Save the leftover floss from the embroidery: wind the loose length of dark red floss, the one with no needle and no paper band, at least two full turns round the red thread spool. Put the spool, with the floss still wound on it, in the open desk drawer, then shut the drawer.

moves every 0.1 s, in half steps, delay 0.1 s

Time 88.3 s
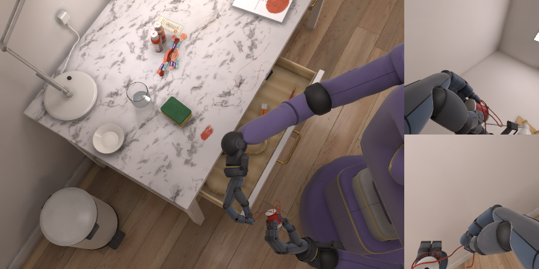C569 R516758288559517421419520445000t516540606i526541607m507541607e572759374 L530748281454462581571539559008t519473605i526450606m507450606e636777244

R570512541488532503500
R576492535495532507500
R576474525503530512500
R571456512510528515500
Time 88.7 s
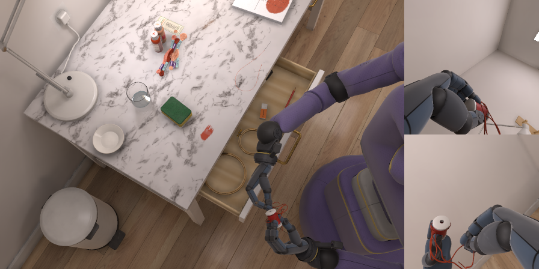C569 R530758296537517409407514465000t516540605i526541607m507541607e591770389 L530748281454462581571540558008t519473605i526450606m507450606e636777244

R562442503518522516500
R547432494524516517500
R530428483528510517500e461486475
R513426473533502514500
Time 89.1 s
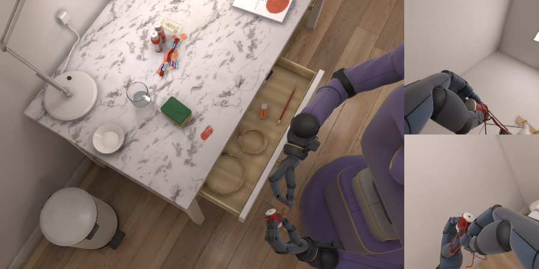C569 R540746295522536409402507479000t516540605i526541607m507541607e592771389 L530748281454462581571539559008t519473605i526450606m507450606e636777244

R496430467533494510500
R478438461532486506500
R463450457528478501500
R451464456525472497500
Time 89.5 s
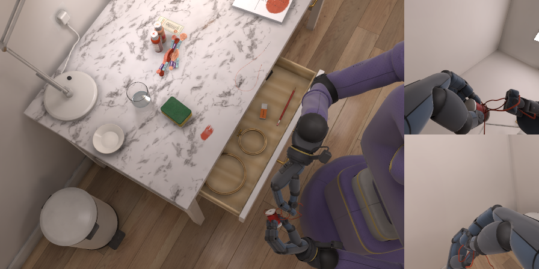C569 R535733287528556422405508471000t516540605i526541607m507541607e571758378 L530748281454462581571539559008t519473605i526450606m507450606e636777244

R440480459517470490500
R436498464508470485500e450432462
R435516472500472482500e461442473
R435532484492476479500
